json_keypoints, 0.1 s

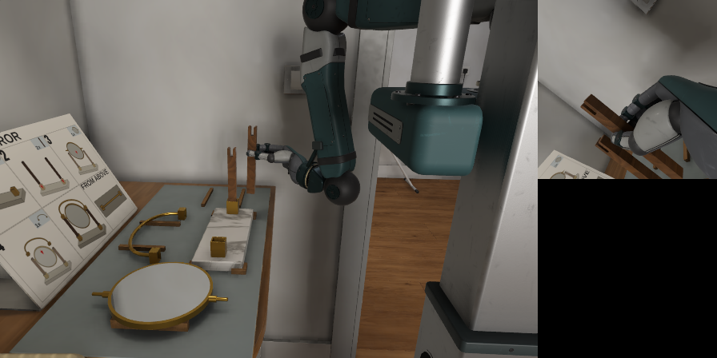R 354 416 193, 3 99 11, 100 -3 4, 9, tips 15 34 124, 21 58 125, 4 58 126. Base. Camera -493 344 417, 94 4 -33, 4 -100 2
{"arm": {"points": [350.7, 296.7, 179.5, 339.6, 416.4, 191.9, 368.5, 415.5, 193.1], "thumb": [15.4, 34.2, 124.3], "index": [21.0, 58.2, 125.3], "middle": [4.1, 58.1, 125.6]}, "base": [0.0, 0.0, 0.000]}

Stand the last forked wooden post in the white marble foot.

{"arm": {"points": [348.6, 296.8, 180.5, 342.0, 416.4, 192.9, 361.9, 415.7, 193.9], "thumb": [17.2, 49.9, 118.6], "index": [21.0, 48.7, 122.2], "middle": [4.4, 51.3, 122.6]}, "base": [-27.1, -0.1, 0.003]}
